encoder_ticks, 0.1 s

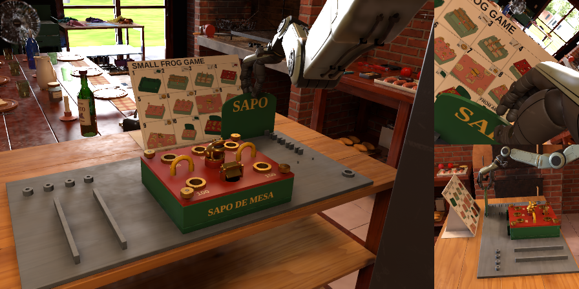R joints 19 54 46 25 -62 -36, 884 -166 182, 14 3 -99, 96 23 14, 15, tips 19 38 148, 31 72 150, 8 73 150, -14 49 80. Torso joints 791. Base. Camera -284 308 522, 88 -27 -39, -28 -96 3
2259,2666,2569,2335,1342,1634,15,19,38,148,31,72,150,8,73,150,-14,49,80,791,0,0,2048

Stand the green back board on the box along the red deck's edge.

2258,2662,2551,2340,1363,1625,7,19,42,149,31,66,150,8,68,150,-14,49,80,791,0,0,2048
